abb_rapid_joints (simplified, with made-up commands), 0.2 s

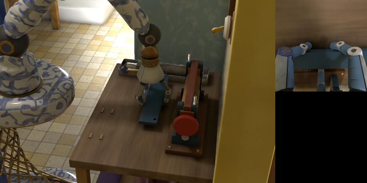R joints -11 35 2 109 -3 34 -45, 499 99 19, 3 0 -100, 50 87 2, 58, tips 0 -36 146, 30 16 145, -36 21 147. Torso joints 473. Base. Camera 726 -1081 840, -19 82 -55, 97 22 0
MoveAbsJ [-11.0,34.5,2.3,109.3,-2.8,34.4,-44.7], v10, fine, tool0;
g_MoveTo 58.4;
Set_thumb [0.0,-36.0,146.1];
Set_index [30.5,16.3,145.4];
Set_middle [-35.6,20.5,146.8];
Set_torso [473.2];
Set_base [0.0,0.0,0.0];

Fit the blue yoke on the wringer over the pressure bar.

MoveAbsJ [-10.3,31.3,2.7,108.7,-2.6,38.0,-45.3], v150, fine, tool0;
g_MoveTo 43.4;
Set_thumb [0.0,-30.6,145.0];
Set_index [24.8,16.9,144.4];
Set_middle [-24.6,12.3,144.3];
